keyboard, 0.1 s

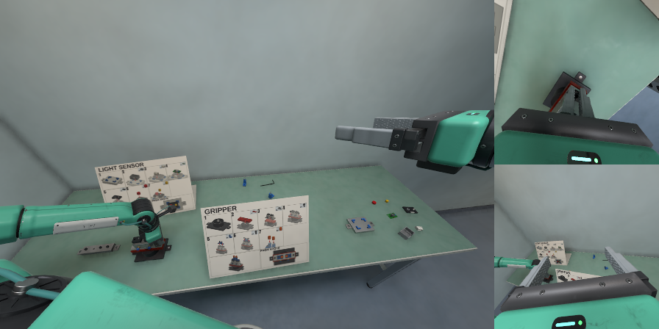R 201 131 256, -51 32 80, 86 11 51, 110. L -370 703 337, -1 100 0, 52 0 -86, 9. Base. Head 15 40. Camera 1638, 0 64 77, 100 0 0

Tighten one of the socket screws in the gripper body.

L> f1 s1 e12 x9
